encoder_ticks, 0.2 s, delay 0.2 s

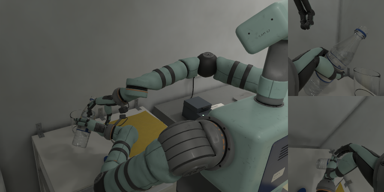R joints 103 4 -85 73 -146 60 -121, 467 256 203, 17 18 -97, 78 57 24, 60, tips 12 3 105, 18 76 105, 3 76 106. L joints 34 26 -43 84 92 108 -75, 593 269 111, 90 25 -36, 1 -83 -56, 41, tips 13 -16 104, 17 -76 107, 4 -63 106. Torso joints 324. Camera -254 575 708, 72 -52 -46, -55 -83 7
3217,2096,1081,2884,383,2727,676,60,12,3,105,18,76,105,3,76,106,2432,2345,1555,3008,3099,3273,1190,41,13,-16,104,17,-76,107,4,-63,106,324

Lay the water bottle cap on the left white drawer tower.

3270,2154,1134,2931,336,2714,711,69,12,-2,105,18,80,105,3,80,106,2457,2418,1551,2916,3173,3179,1172,27,15,-35,100,18,-69,108,4,-53,103,324
